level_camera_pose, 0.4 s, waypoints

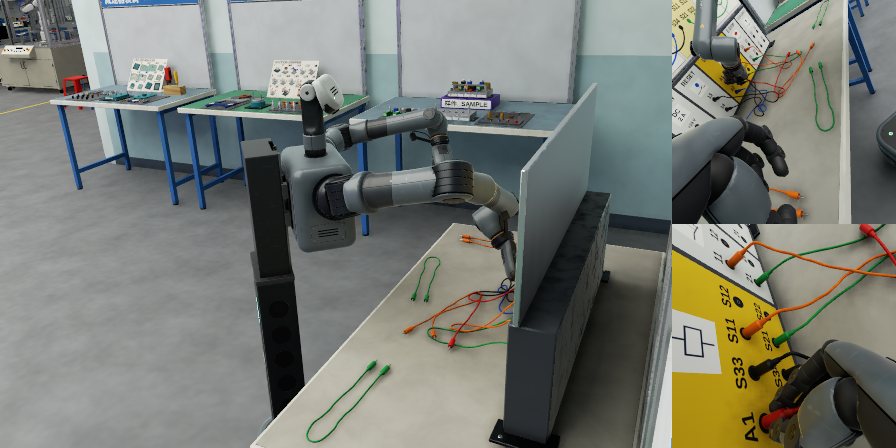R 505 794 1454, 88 27 -38, -46 70 -55, 0, tips 16 38 123, 25 59 127, 6 44 122, -14 43 56. L 321 731 2063, 0 100 0, -12 0 99, 14, tips 17 -25 108, 26 -68 109, 6 -43 75, -13 -40 67. Base. Camera 921, -2 39 92, 100 6 0
R626698614588527462454570445000t500500500i500500500m500500500r500500500 L580683766500600500488500599014t500500500i500500500m500500500r500500500 B500500500

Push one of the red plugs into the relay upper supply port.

R628698612588527462455570445000t505530485i498477491m500489492 L581683765500600500488500599014t500499499
